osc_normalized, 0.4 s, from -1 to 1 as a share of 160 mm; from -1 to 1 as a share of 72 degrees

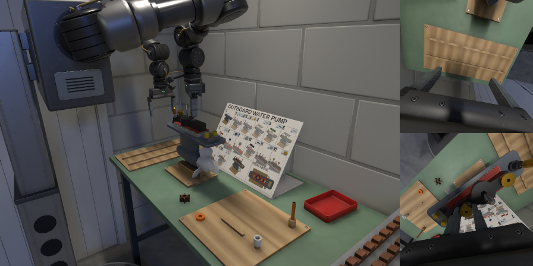R 450 -83 281, 0 0 -100, 38 93 0, 26. L 469 250 213, 0 0 -100, -100 -4 0, 110. Base. Camera -77 -959 560, 50 80 -34, 84 -54 -3

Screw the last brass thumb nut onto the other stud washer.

[-0.006, 0.003, -0.042, 0.000, 0.000, 0.000, 0.66, 0.000, 0.000, 0.000, 0.000, 0.000, 0.000, -1.00, 0.000, 0.000, 0.000]
